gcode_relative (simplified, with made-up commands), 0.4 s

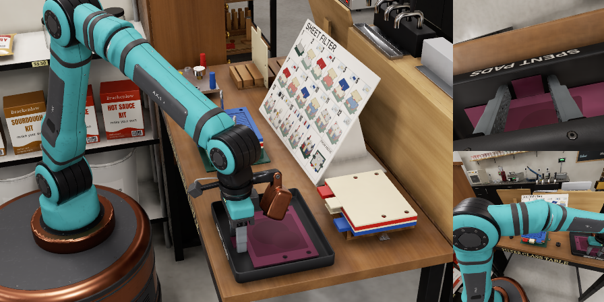R 335 -702 16, 0 0 -100, 17 99 0, 48. Camera -73 -1692 897, 31 79 -52, 92 -39 -4

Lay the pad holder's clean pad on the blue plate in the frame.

G91 G1 X1.8 Y8.1 Z43.4
